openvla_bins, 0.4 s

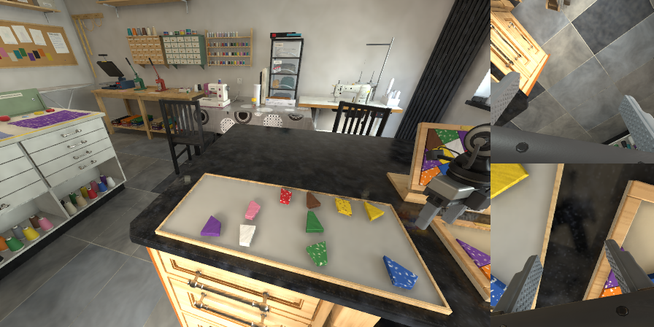R 454 136 435, 1 86 51, 98 -11 17, 70. L -312 -2 -36, 0 86 51, -92 20 -34, 110. Base. Head -23 31. Camera 412, 0 -86 -51

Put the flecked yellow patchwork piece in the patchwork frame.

58 104 173 128 36 73 162 128 128 128 128 128 128 255 128 128 128 128 128
